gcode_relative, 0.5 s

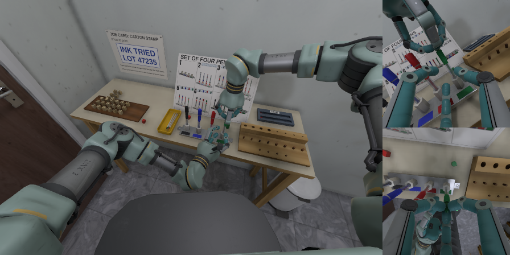R 549 -178 137, 0 0 -100, -69 -72 0, 7, tips 0 -11 132, 11 6 132, -9 6 132. L 515 -148 84, 82 -57 0, -57 -82 0, 36, tips 0 26 147, 22 -13 147, -22 -13 146. Base. Camera 105 -5 594, 66 -3 -75, -5 -100 0

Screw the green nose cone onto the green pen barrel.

T1 G91 G1 X0.0 Y-0.3 Z-0.9 A0.2 B0.4 C-62.0 S0.0
T2 G91 G1 X0.0 Y0.0 Z0.0 A0.0 B0.0 C0.0 S35.7
